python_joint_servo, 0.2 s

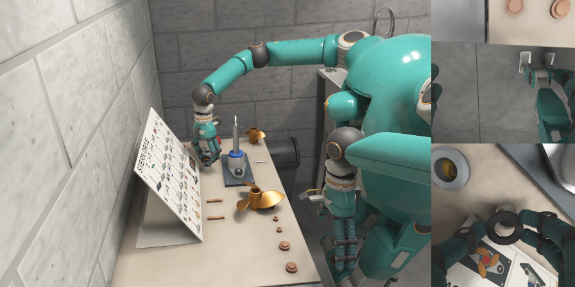R joints 87 47 -81 78 88 -76 -87, 548 -173 851, 1 0 -100, -72 70 -1, 32, tips 0 -25 145, 12 24 146, -12 25 147. L joints 54 97 -52 143 -94 75 -27, 276 307 907, 0 0 -100, 0 -100 0, 126, tips 0 75 145, 12 -74 147, -12 -74 147. Torso joints 472. Base. Camera 535 842 1453, -2 -88 -47, -100 5 -5
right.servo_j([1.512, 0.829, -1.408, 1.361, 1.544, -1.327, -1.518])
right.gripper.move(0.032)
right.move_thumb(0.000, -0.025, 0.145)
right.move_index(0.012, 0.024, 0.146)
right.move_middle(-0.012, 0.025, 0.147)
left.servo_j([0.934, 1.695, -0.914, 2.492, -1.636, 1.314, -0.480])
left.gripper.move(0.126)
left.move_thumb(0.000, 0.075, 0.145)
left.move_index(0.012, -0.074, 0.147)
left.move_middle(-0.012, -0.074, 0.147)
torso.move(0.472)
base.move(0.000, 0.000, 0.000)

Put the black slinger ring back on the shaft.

right.servo_j([1.557, 0.860, -1.378, 1.391, 1.576, -1.388, -1.512])
right.gripper.move(0.017)
right.move_thumb(0.000, -0.014, 0.141)
right.move_index(0.012, 0.016, 0.144)
right.move_middle(-0.012, 0.014, 0.144)
